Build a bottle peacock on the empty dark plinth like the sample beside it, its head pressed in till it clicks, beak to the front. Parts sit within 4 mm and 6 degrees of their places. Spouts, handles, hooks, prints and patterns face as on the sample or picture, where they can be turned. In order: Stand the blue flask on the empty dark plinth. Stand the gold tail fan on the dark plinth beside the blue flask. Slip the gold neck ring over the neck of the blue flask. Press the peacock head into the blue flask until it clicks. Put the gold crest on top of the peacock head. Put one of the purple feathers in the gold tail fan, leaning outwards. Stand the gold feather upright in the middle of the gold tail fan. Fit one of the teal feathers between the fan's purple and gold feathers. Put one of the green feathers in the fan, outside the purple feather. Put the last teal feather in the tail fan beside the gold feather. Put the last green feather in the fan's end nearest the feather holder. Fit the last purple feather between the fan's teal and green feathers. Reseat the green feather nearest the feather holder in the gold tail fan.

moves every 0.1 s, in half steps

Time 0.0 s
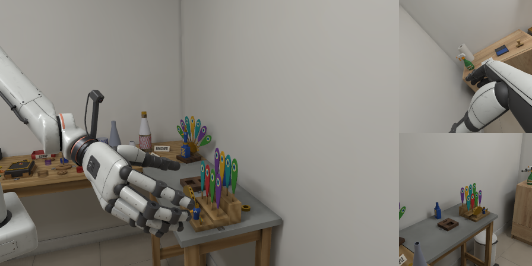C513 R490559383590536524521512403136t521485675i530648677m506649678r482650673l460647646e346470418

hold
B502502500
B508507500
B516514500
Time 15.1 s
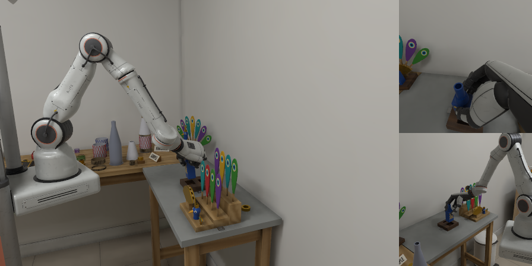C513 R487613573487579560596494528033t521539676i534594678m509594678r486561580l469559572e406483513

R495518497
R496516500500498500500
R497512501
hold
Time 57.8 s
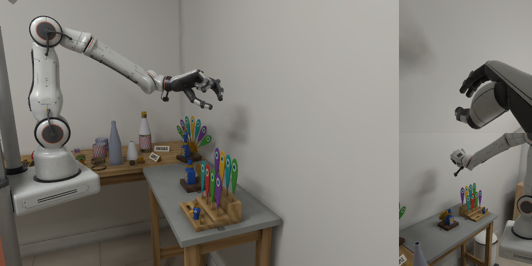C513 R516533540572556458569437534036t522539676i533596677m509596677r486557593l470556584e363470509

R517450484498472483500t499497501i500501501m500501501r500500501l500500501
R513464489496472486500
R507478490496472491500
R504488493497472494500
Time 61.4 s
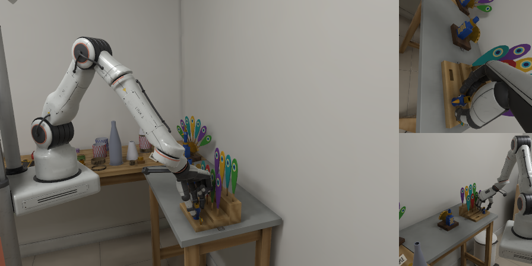C513 R497630491524597492531500595039t521536677i533597678m509597678r486557594l469556585e412489488

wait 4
R497498501
R496498503
hold
R499498502
hold
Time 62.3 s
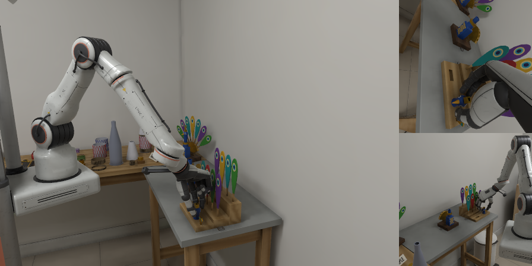C513 R497630491524597492531500595039t521536677i533597678m509597678r486557594l469556585e412489488

Rt500502500i500498500m500498500
Rt500506500i500494500m500494500
Ri500494500
Rt500505500i500494500m500494500
Rt500504500i500494500m500494500
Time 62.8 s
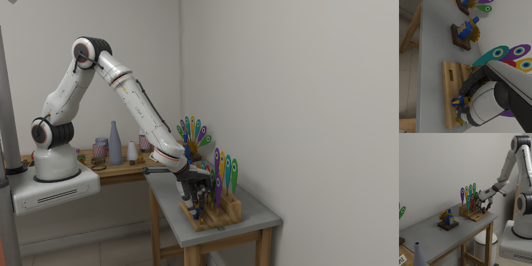C513 R497630491524597492531500595028t521542677i533591678m509591678r486557594l469556585e412489488

Rt500504500i500494500m500494500
Rt500499500i500499500m500494500
Rt501512497i499494498m500495498r500500499l501500499
Rt503528491i498487495m499490494r500500496l501501496
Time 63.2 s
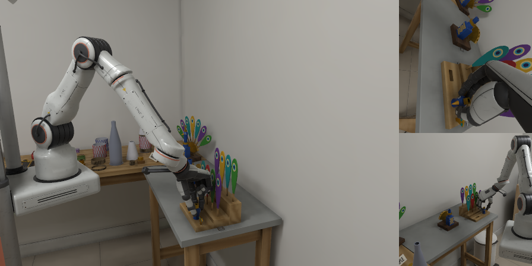C513 R497630491524597492531500595024t521541677i534588679m509586679r486557594l469556585e412489488

Rt504537486i498483493m499486492
Rt503530490i498486495m499488494r500500496l501501496
Ri497484495m500487495r500500496l501501497
Rr500500496l501501497
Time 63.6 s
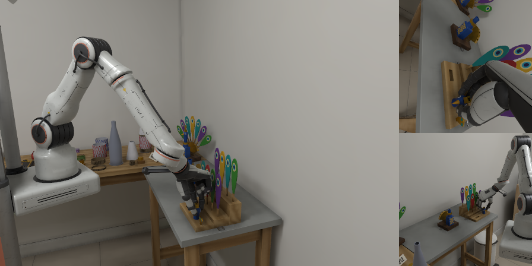C513 R497630491524597492531500595021t521545676i534588678m508587678r486557589l470557580e412489488

Rr500501496l500501497
Rr500501496l500501497
hold
R497494501r499501496l500501497
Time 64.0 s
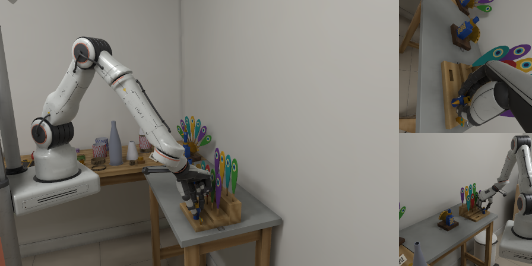C513 R497630491524597492531500595021t521545676i534588678m509587678r486558584l470558576e412489488

R497490501
R497480501r499501497l500501497
R497472501
R495462504r500502498
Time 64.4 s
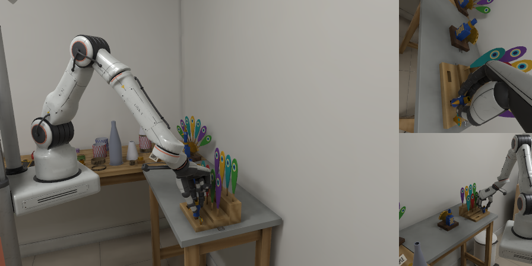C513 R497626491524597492532500595021t521545676i534588678m509587678r486559580l469560573e409487489

R493458510
R487456525
R478458541500502500500
R473460560t504530490i497483494m499486494r500501500
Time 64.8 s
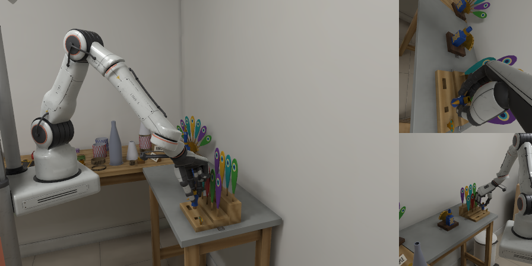C513 R494617496524597491532500595021t521545676i534588678m509587678r486560579l469560572e402482493

R471462575500502500500t504532489i497482494
R475464586t505536487i496480493m499483493
R479466591t506539484i496478492m499482491
R484464594502500501500t506540484m499481491
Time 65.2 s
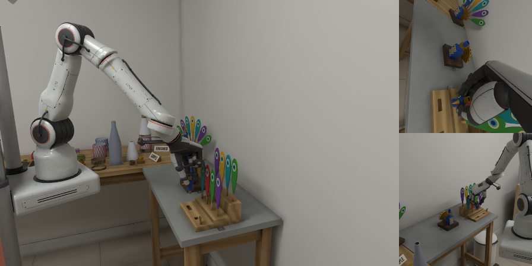C513 R489610512524597491533501594021t521545676i534588678m509587678r486561580l469560572e392476502

R486464594
R487464593
R487464593503502499500
R485464592
